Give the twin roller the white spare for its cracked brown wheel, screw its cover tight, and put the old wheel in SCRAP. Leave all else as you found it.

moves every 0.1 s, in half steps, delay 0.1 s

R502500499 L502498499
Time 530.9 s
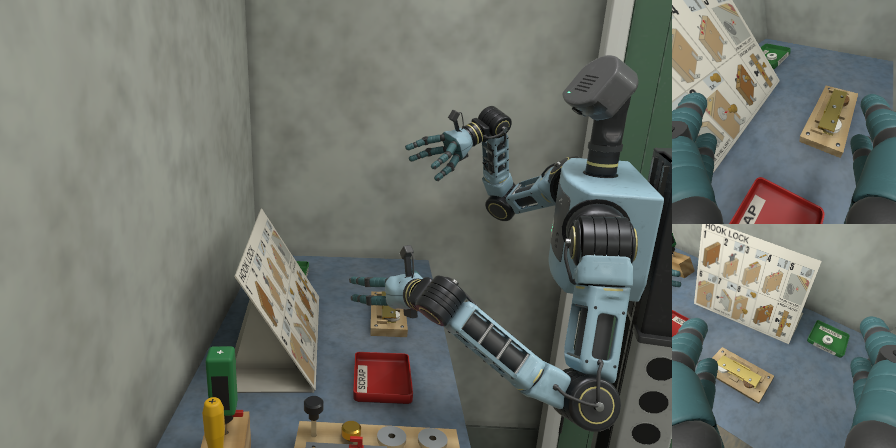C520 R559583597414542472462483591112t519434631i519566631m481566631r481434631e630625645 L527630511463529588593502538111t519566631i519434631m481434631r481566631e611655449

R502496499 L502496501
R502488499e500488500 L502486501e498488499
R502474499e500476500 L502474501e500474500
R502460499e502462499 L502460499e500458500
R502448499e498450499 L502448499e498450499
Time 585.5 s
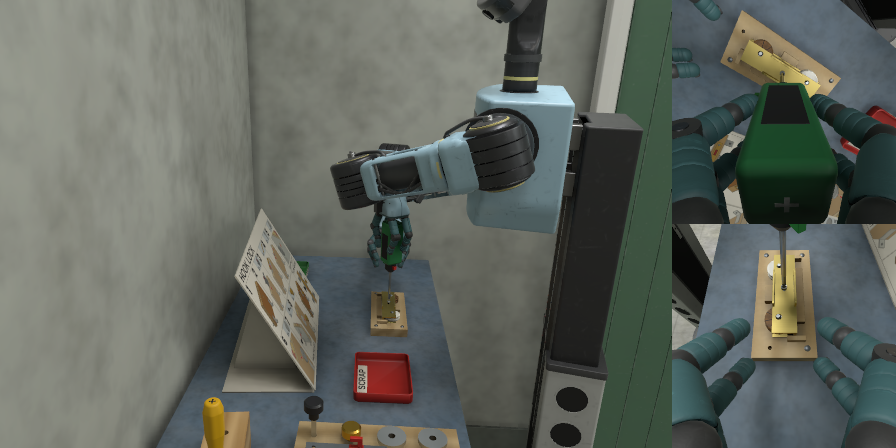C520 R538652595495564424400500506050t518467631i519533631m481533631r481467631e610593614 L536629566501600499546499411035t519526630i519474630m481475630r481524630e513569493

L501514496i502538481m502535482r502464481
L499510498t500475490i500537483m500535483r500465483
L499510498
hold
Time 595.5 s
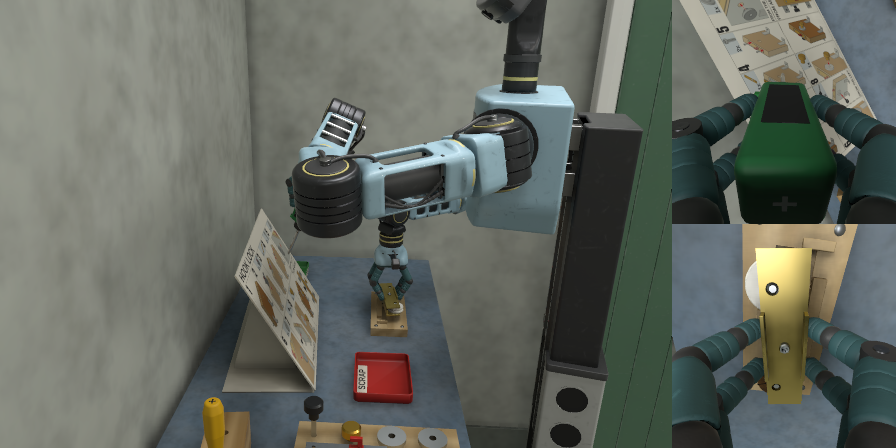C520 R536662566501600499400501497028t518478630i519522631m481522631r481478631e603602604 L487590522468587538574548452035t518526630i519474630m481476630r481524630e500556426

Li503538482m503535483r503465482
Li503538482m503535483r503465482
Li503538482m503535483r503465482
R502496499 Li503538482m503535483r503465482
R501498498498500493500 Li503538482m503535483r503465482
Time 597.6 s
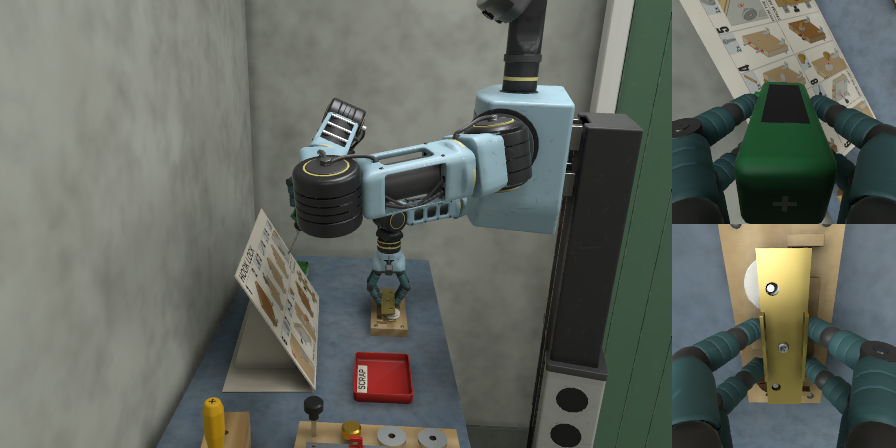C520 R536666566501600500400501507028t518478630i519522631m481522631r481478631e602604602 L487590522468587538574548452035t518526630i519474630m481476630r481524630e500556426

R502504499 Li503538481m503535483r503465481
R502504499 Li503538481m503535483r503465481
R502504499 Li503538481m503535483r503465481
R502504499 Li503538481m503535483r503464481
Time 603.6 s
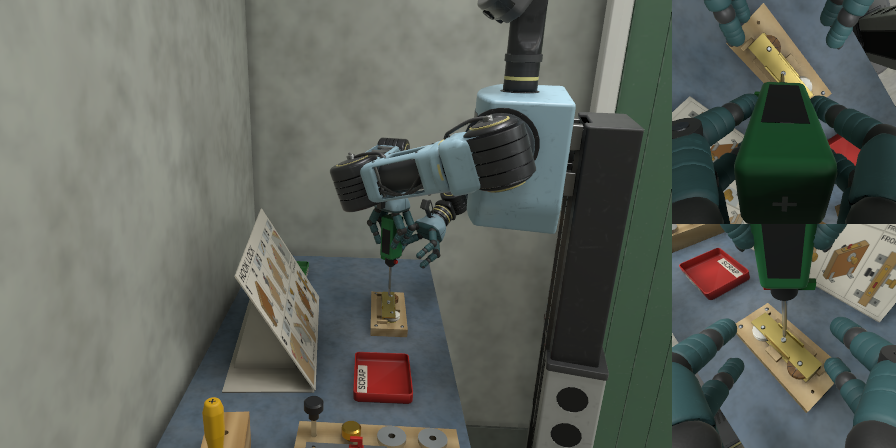C520 R549641578438550440430500572070t518457631i519543631m481542631r481457631e651581595 L536626566502600500571499429035t518526630i519474630m481475630r481523630e513569492

R444510440 L499498496i504538481m504535482r504465481
R470504454 Li504538481m504535482r504465481
R497500466 Li504538481m504535483r504464481
R516498473 Li504538481m504535483r504464481
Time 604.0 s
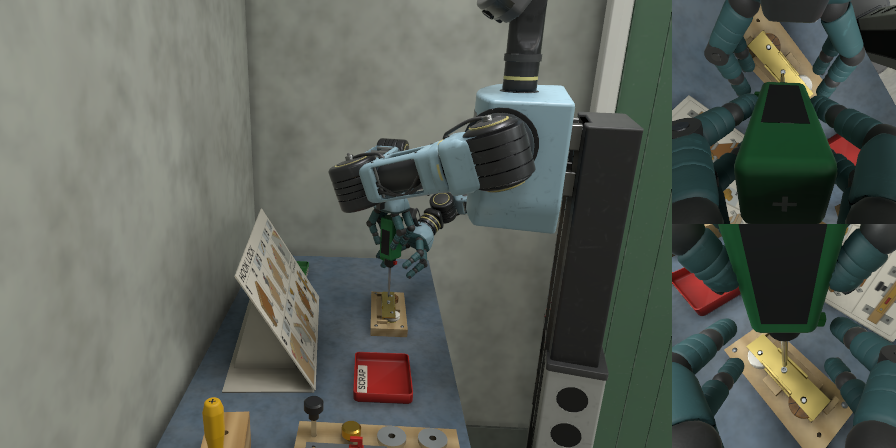C520 R539644569437550440431500572070t518457631i519543631m481542631r481457631e644586599 L536626565502600500571499430035t518526630i519474630m481475630r481524630e512569492

R519498476 Li504538481m504535482r504465481
R513498483 Li504538481m504535482r504465481
R508498494i500495500 Li504538481m504535482r504465481
R512498518 Li504538481m504535482r504465481
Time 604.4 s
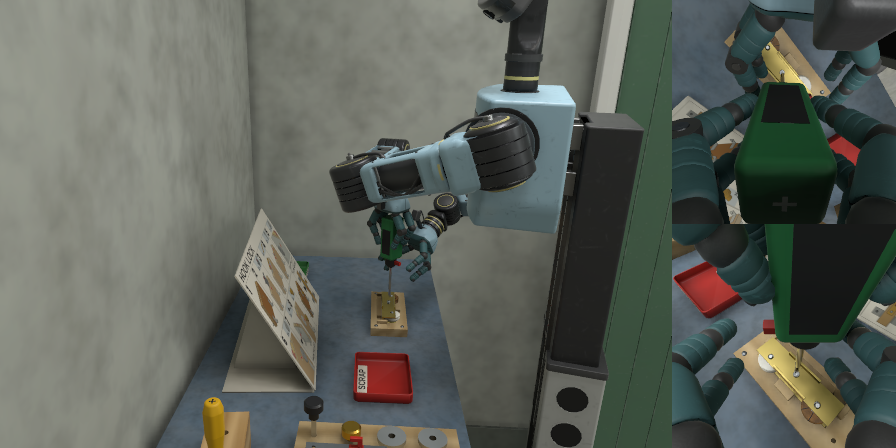C520 R542644565437550441431500573072t518457631i519545631m481542631r481457631e646585598 L536626565502600500571499430035t518526630i519474630m481476630r481524630e512570492

R525496545i500496500 Li504538481m504535482r504465481
R545488567 Li504538481m504535483r504464481
R560480573i500499500 Li504538481m504535483r504464481
R549480554 Li504538481m504535483r504465481
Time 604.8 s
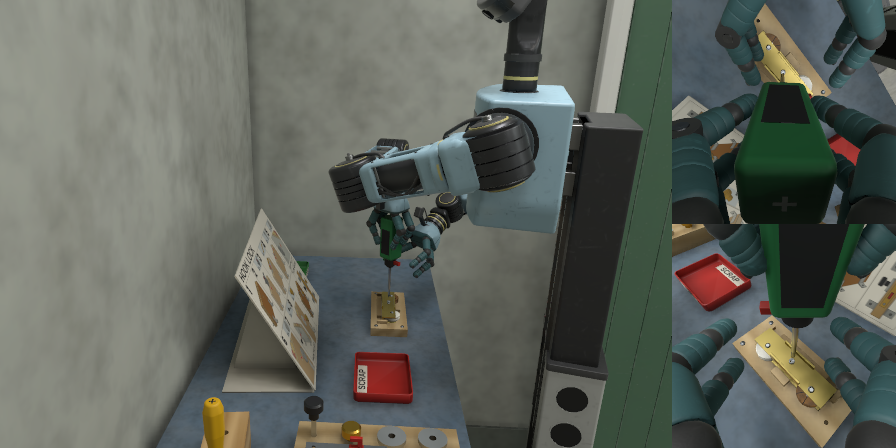C520 R546643572437550440431500572069t518457631i519542631m481542631r481457631e649582597 L536626565502600500571499430035t518526630i519474630m481475630r481523630e512570492

R528488525i500501500 Li504538481m504535482r504465481
Li504538481m504535483r504464481
Li504538481m504535483r504464481
Li504538481m504535483r504465481
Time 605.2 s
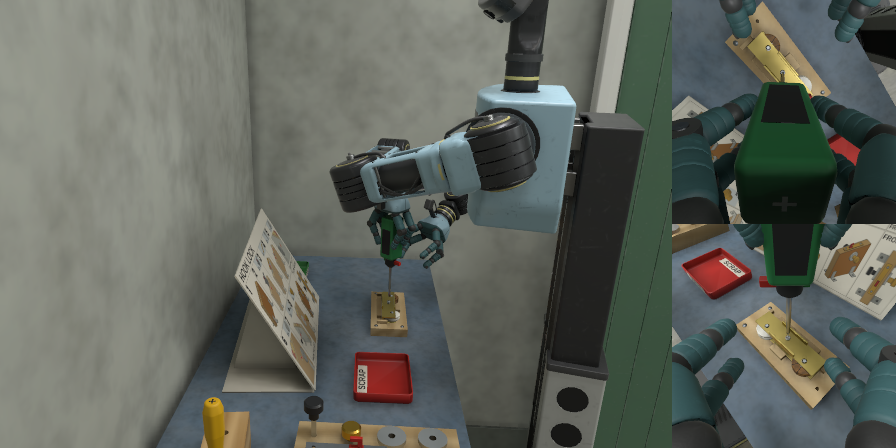C520 R552641579437550440431500573070t518457631i519543631m481542631r481457631e653579594 L536626565502600500571499430035t518526630i519474630m481475630r481523630e512570492

Li504538481m504535483r504465481
Li504538481m504535483r504464481
Li504538481m504535483r504464481
R501498496 Li504538481m504535483r504465481
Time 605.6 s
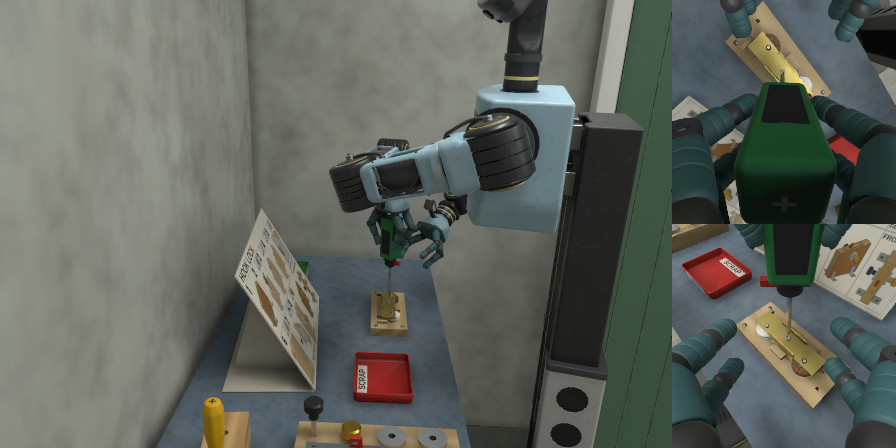C520 R552641579437550440431500572070t518457631i519543631m481542631r481457631e653579594 L536626565502600500571499430035t518526630i519474630m481475630r481523630e512569492

Li504538481m504535483r504465481
Li504538481m504535483r504464481
Li504538481m504535483r504464481
Li504538481m504535483r504465481
Li504538481m504535483r504465481
L501500496i504538481m504535483r504464481
L502504494i504538481m504535483r504464481
L502508494i504538481m504535483r504464481
L501510496i504538481m504535483r504465481
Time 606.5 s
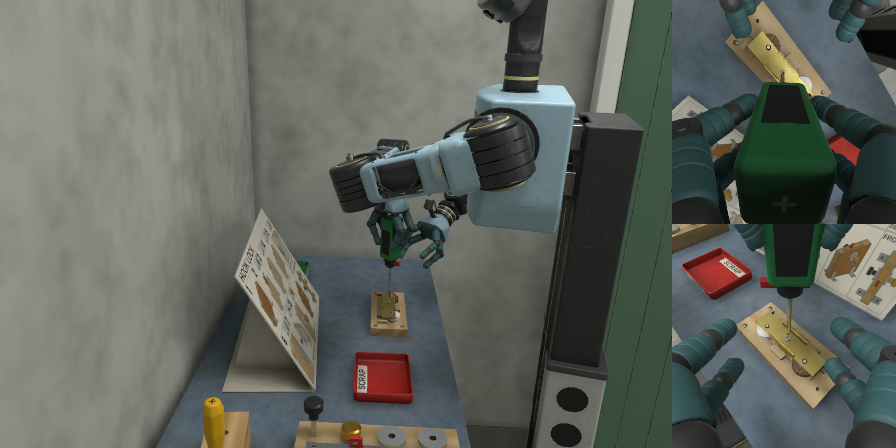C520 R552641578437550440431500572070t518457631i519543631m481542631r481457631e653579594 L536626565502600500571499430035t518526630i519474630m481475630r481523630e512570492

L501510496t500477493i504538481m504535483r504465481
L501510496i504538481m504535483r504464481
L501510496i504538481m504535483r504464481
L501510496i504538481m504535483r504464481
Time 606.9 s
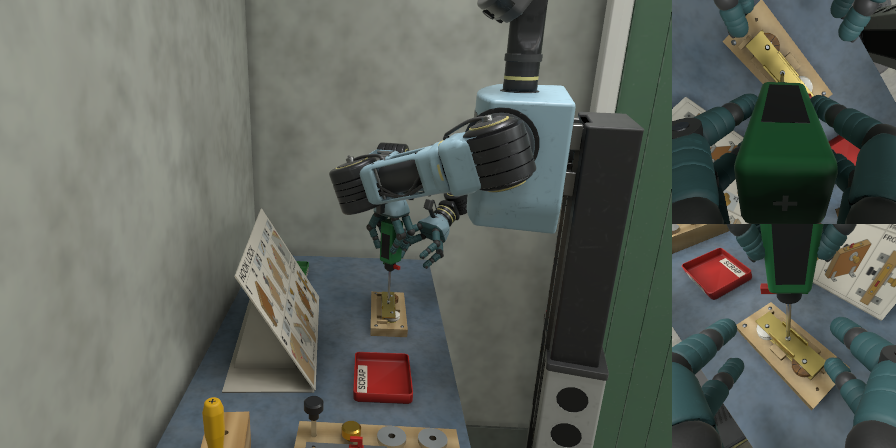C520 R552641578437550440431500572070t518457631i519543631m481542631r481457631e653579594 L536629565502600500571499430035t518526630i519474630m481476630r481523630e512571492

L501510496t499477492i504538481m504535483r504464481
Li504538481m504535483r504464481
L501510498i504538481m504535483r504464481
L501508498i504538481m504535482r504465481
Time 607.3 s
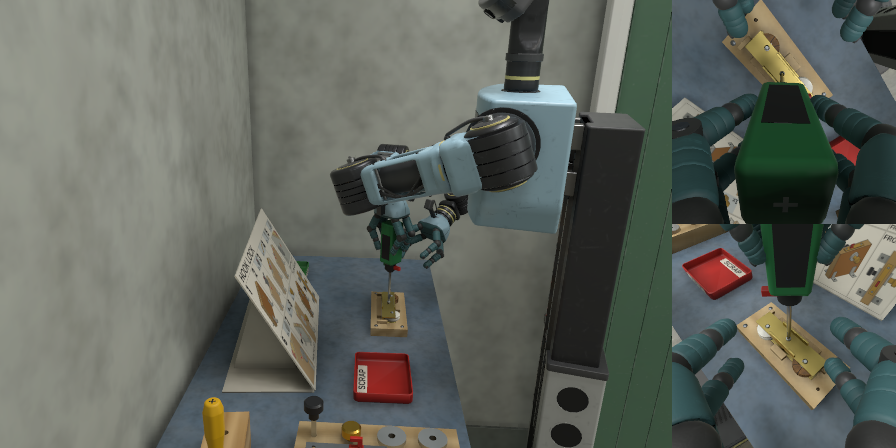C520 R552640578437550440431500572070t518457631i519543631m481542631r481457631e653579594 L536629565502600500571499430035t518526630i519474630m481476630r481523630e513571492

Li504538481m504535482r504465481
Li504538481m504535483r504465481
Li504538481m504535483r504465481
Li504538481m504535483r504465481
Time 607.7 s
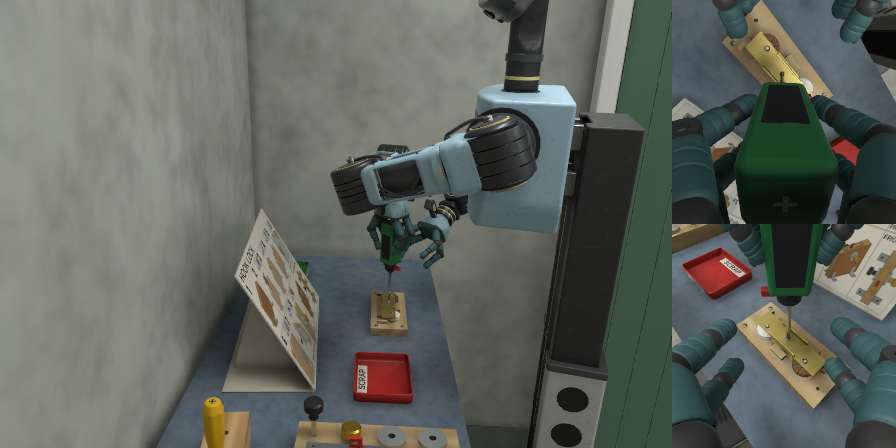C520 R552641578437550440431500572070t518457631i519543631m481542631r481457631e653579594 L536629565502600500571499430035t518526630i519474630m481476630r481523630e513571492

Li504538481m504535483r504465481
Li504538481m504535483r504465481
Li504538481m504535483r504465481
Li504538481m504535483r504465481
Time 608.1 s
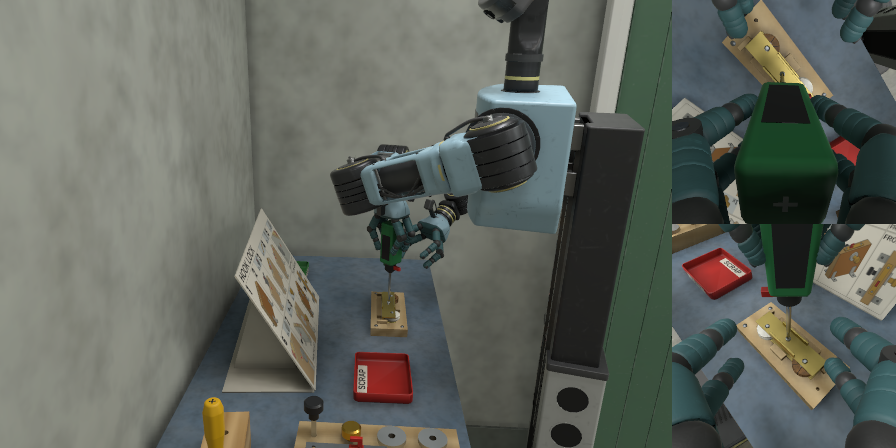C520 R552641578437550440431500572070t518457631i519543631m481542631r481457631e653579594 L536629565502600500571499430035t518526630i519474630m481476630r481523630e513571492

Li504538481m504535483r504465481
Li504538481m504535483r504465481
Li504538481m504535483r504465481
Li504538481m504535483r504465481
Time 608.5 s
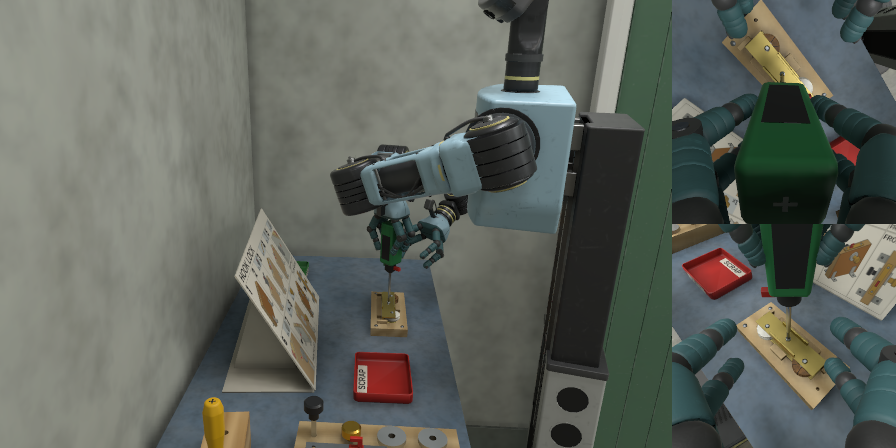C520 R552640578437550440431500572070t518457631i519543631m481542631r481457631e653579594 L536629565502600500571499430035t518526630i519474630m481476630r481524630e513571492

Li504538481m504535483r504465481
Li504538481m504535483r504465481
Li504538481m504535483r504465481
Li504538481m504535483r504465481
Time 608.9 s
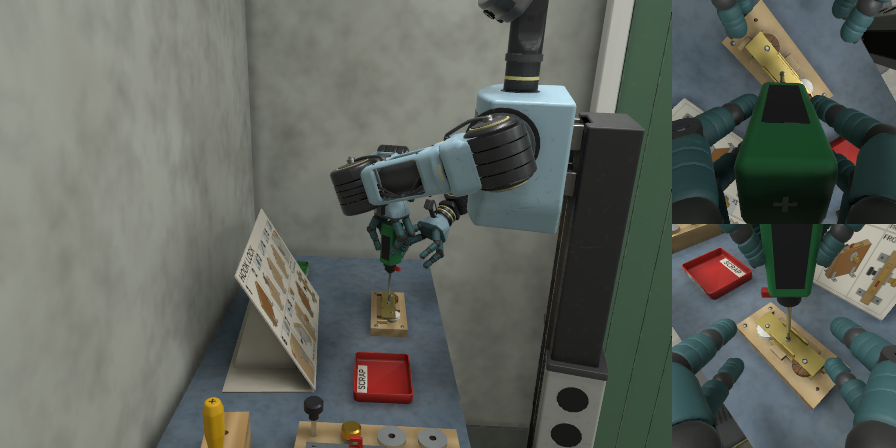C520 R552640578437550440431500572070t518457631i519543631m481542631r481457631e653579594 L536629565502600500571499430035t518526630i519474630m481476630r481523630e513571492

Li504538481m504535483r504465481
Li504538481m504535483r504465481
Li504538481m504535483r504465481
Li504538481m504535483r504465481
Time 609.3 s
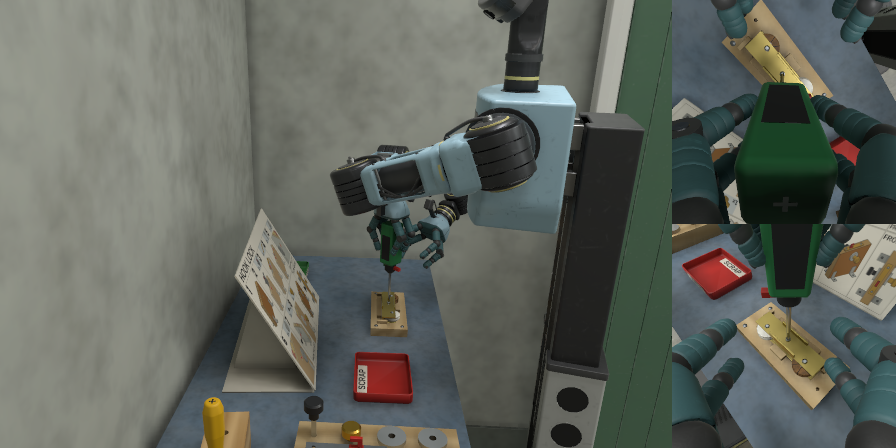C520 R552640578437550440431500572070t518457631i519543631m481542631r481457631e653579594 L536630565502600500571499430035t518526630i519474630m481476630r481523630e513571492

Li504538481m504535483r504465481
Li504538481m504535483r504464481
L501506498i504538481m504535483r504464481
Li504538481m504535483r504465481
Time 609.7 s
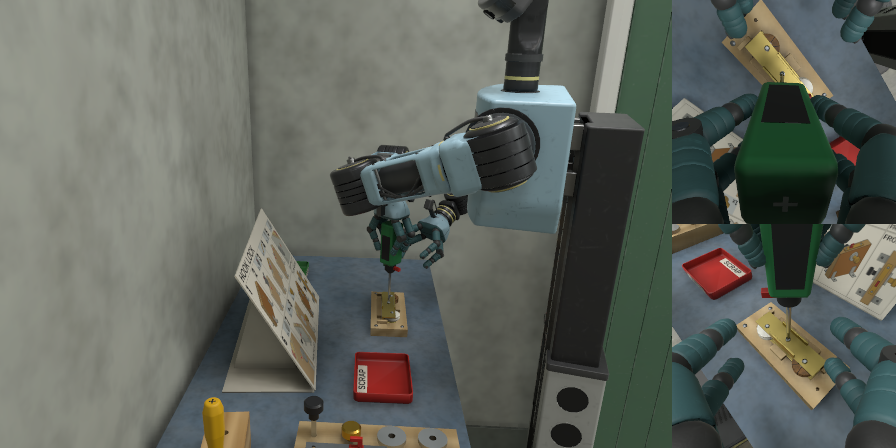C520 R552640578437550440431500572070t518457631i519543631m481542631r481457631e653579594 L536630565502600500571499430035t518526630i519474630m481476630r481523630e513571492

L501508496i504538481m504535483r504465481
Li504538481m504535483r504465481
Li504538481m504535483r504465481
Li504538481m504535483r504465481
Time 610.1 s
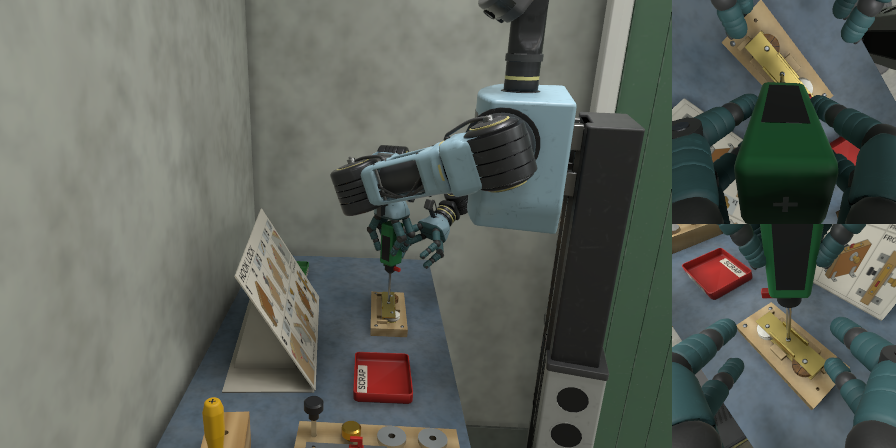C520 R552640578437550440431500572070t518457631i519543631m481542631r481457631e653579594 L536630565502600500571499430035t518526630i519474630m481476630r481523630e513571492

Li504538481m504535483r504465481
Li504538481m504535483r504465481
Li504538481m504535483r504465481
Li504538481m504535483r504465481
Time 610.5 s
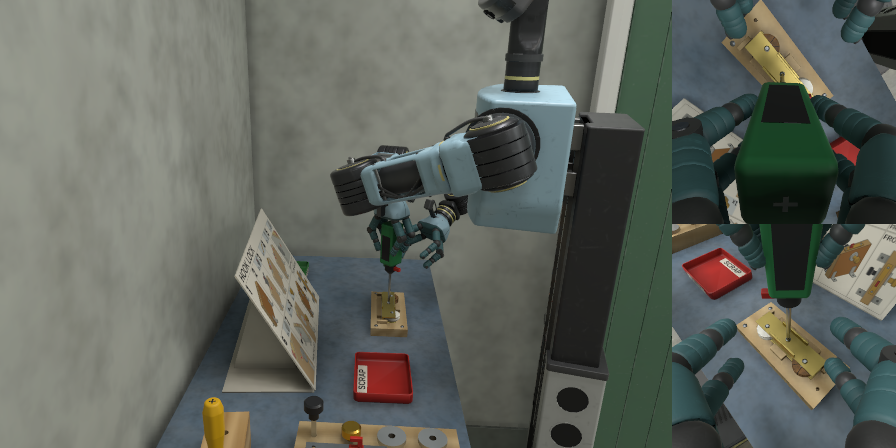C520 R552640578437550440431500572070t518457631i519543631m481542631r481457631e653579594 L536630565502600500571499430035t518526630i519474630m481476630r481523630e513571492

Li504538481m504535483r504465481
L501508498i504538481m504535483r504465481
Li504538481m504535483r504465481
Li504538481m504535483r504465481
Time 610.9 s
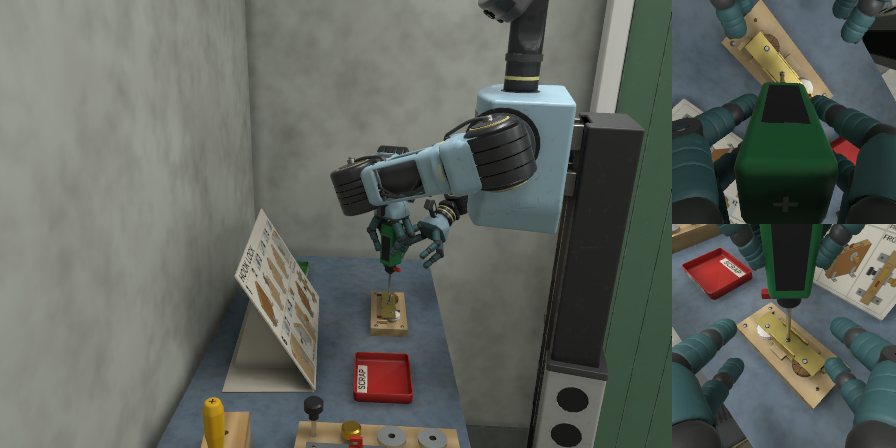C520 R552640578437550440431500572070t518457631i519543631m481542631r481457631e653579594 L536630565502600500571499430035t518526630i519474630m481476630r481523630e513571492

Li504538481m504535483r504465481
Li504538481m504535483r504465481
Li504538481m504535483r504464481
L499506496i504538481m504535483r504464481
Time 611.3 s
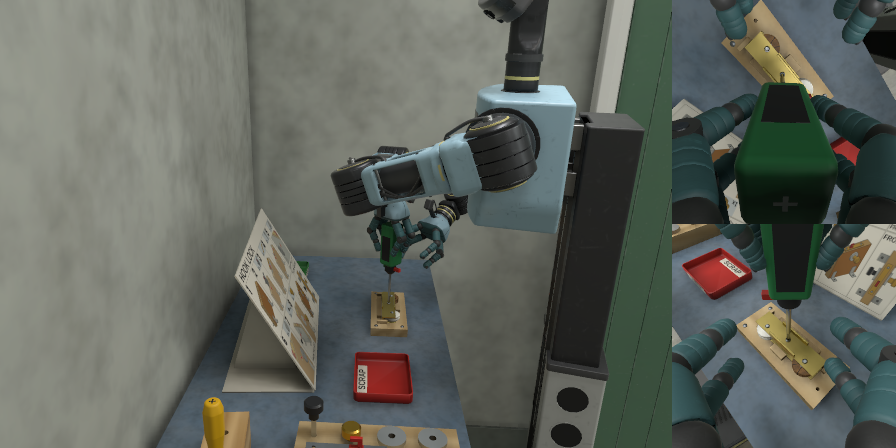C520 R552640578437550440431500572070t518457631i519543631m481542631r481457631e653579594 L536630565502600500571499430035t518526630i519474630m481476630r481524630e513571492

Li504538481m504535483r504464481
Li504538481m504535483r504464481
Li504538481m504535483r504464481
Li504538481m504535483r504464481
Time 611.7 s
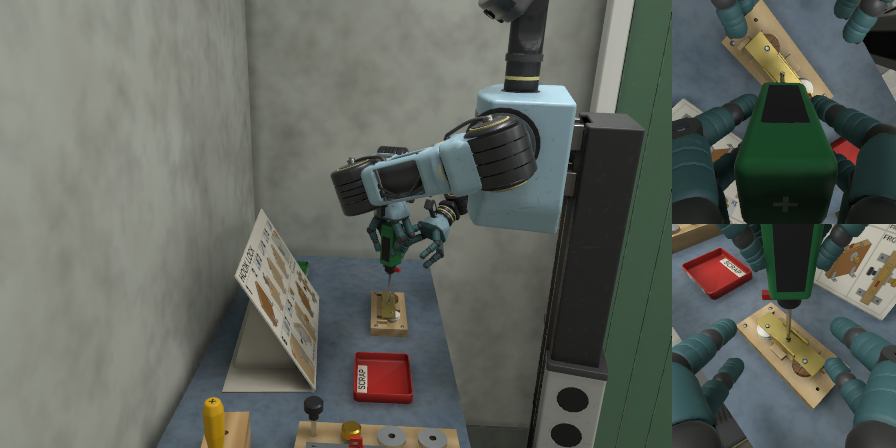C520 R552640578437550440431500572070t518457631i519543631m481542631r481457631e653579594 L536630565502600500571499430035t518526630i519474630m481476630r481524630e513571492

Li504537481m504535483r504464481
Li504537481m504535483r504464481
Li504537481m505534483r504464481
Li504538481m505534483r504464480
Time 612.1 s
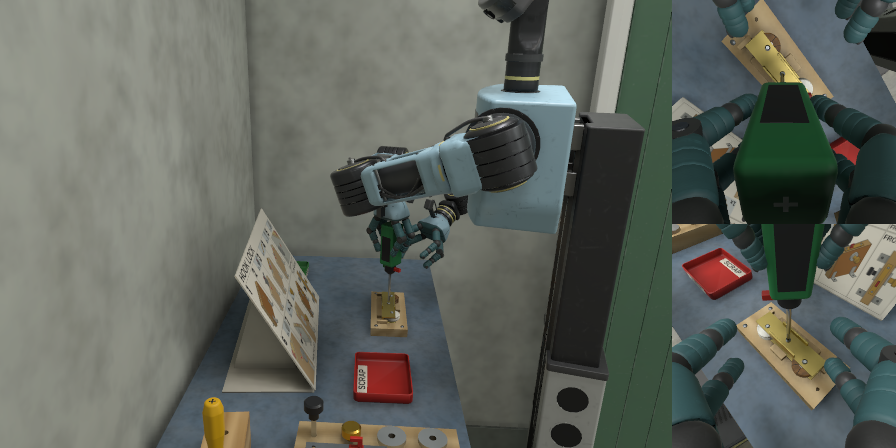C520 R552640578437550440431500572070t518457631i519543631m481542631r481457631e653579594 L536630565502600500572499431035t518525630i519474630m481476630r481524630e513571492

Li504538481m505534483r504464481
Li504538481m505534483r504464481
L501508496i504538481m505534483r504464481
Li504538481m505534483r504464481
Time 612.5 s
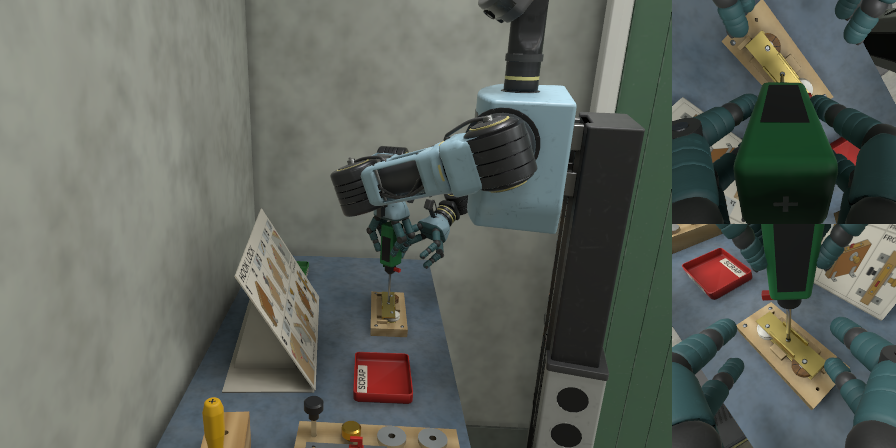C520 R552640578437550440431500572070t518457631i519543631m481542631r481457631e653579594 L536630565502600500572499431035t518525630i519474630m481476630r481524630e513571492

Li504538481m505534483r504464481
Li505538481m505535483r504464481
Li505538481m505534483r504464481
Li505538481m505534483r504464481
Li505538481m505534483r505464481
L501504498499496502500i505538481m505535483r505464481
